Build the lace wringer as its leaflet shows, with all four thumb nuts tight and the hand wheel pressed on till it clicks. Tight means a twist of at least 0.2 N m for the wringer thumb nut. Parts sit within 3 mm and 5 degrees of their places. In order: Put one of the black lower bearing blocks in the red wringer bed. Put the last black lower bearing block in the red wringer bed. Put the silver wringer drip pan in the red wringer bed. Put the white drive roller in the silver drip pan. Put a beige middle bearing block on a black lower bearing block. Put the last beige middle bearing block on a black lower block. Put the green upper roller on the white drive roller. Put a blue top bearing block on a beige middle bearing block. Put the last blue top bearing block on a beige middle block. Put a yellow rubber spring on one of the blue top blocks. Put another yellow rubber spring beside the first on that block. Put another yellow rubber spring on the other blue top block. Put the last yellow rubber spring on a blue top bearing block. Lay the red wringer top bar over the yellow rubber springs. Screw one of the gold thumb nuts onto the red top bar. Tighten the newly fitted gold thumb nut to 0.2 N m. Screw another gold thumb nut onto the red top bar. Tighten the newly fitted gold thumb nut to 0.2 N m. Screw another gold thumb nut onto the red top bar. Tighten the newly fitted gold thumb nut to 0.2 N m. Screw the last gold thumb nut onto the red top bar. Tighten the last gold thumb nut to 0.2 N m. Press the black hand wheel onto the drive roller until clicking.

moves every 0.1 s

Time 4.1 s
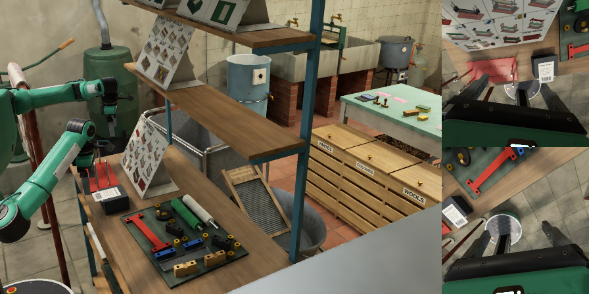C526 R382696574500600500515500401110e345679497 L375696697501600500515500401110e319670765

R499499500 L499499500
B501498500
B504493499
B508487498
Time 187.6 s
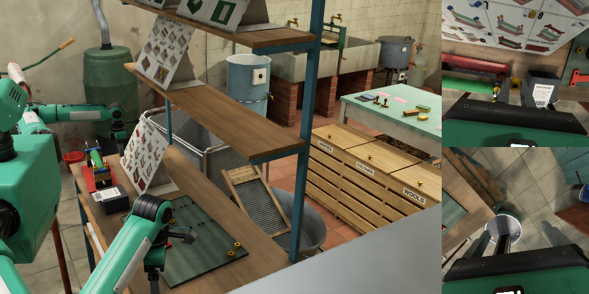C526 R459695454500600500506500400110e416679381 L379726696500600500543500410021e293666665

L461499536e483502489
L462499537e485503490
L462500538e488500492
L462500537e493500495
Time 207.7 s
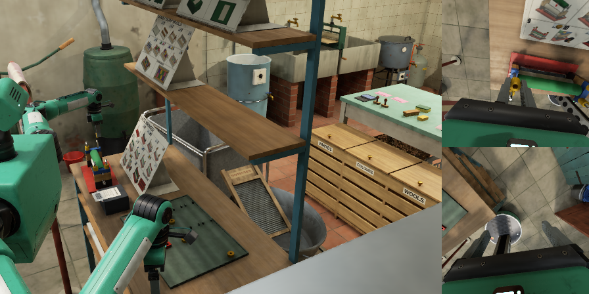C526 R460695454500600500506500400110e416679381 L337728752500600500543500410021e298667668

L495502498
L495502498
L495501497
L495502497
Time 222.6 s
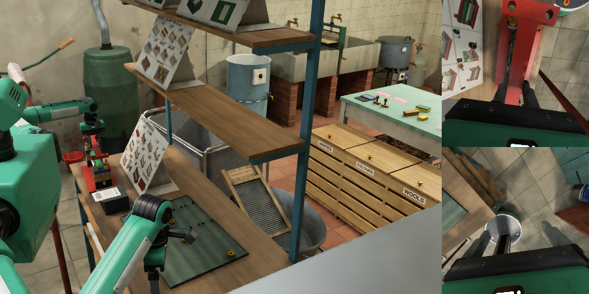C526 R460695454500600500506500400110e416679381 L342730721500600500409500458030e278668654

L499503499
L499503499500501500500
L499503499
L499503499
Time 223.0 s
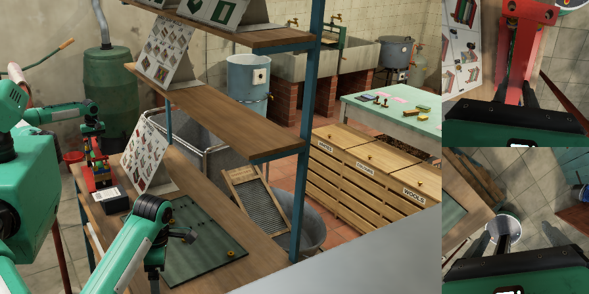C526 R460695454500600500506500400110e416679381 L342732721500600500409500459030e278669654

L499503499
L499503498
L499503498
L499502499
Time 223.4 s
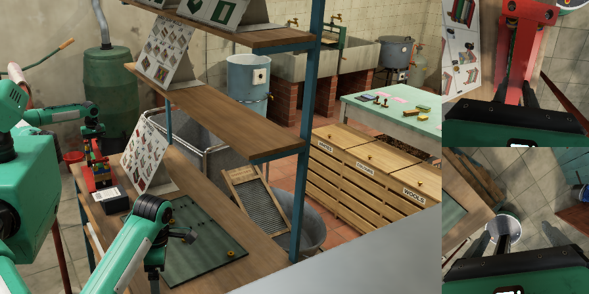C526 R460695454500600500506500400110e416679381 L342735721500600500409500458030e278670654

hold
hold
L499498498
L499503498
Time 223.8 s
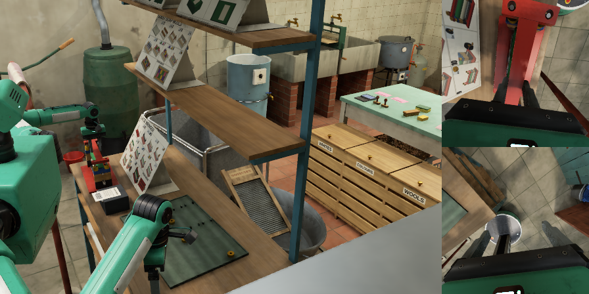C526 R460695454500600500506500400110e416679381 L342736721500600500409500458030e278670655

L499508499
L499509499
L499506499
L499501499
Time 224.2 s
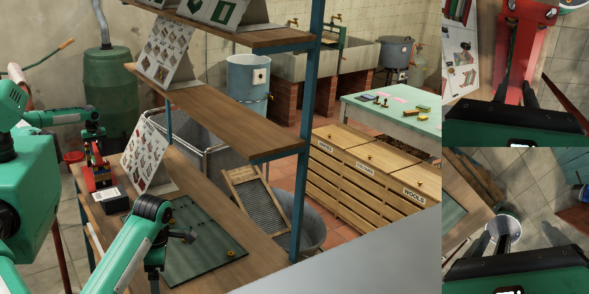C526 R459695454500600500506500400110e416679381 L342739721500600500409500458030e278671655

hold
hold
L499498499500500500500
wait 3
L499499499500500500515
L499499499500500500512
